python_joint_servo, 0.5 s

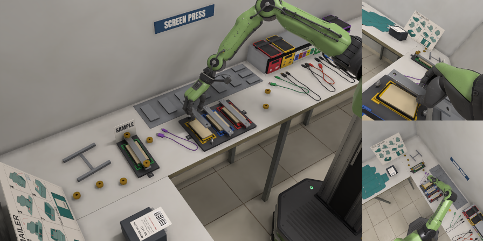R joints -47 117 89 5 119, 525 -474 99, 7 7 -100, 100 1 7, 18, tips 15 31 124, 23 64 125, 6 64 125, -11 43 55. Torso joints 656. Base. Camera 1148 433 1128, -37 -61 -70, -85 53 -1
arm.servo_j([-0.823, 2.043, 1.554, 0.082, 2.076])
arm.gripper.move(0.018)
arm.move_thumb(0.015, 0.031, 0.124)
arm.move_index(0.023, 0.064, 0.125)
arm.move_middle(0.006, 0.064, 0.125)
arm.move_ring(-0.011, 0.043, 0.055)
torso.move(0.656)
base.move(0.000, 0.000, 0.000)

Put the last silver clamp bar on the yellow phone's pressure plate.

arm.servo_j([-0.911, 2.135, 1.662, -0.075, 2.171])
arm.gripper.move(0.003)
arm.move_thumb(0.018, 0.057, 0.114)
arm.move_index(0.022, 0.050, 0.120)
arm.move_middle(0.006, 0.051, 0.119)
base.move(0.000, 0.000, -0.001)
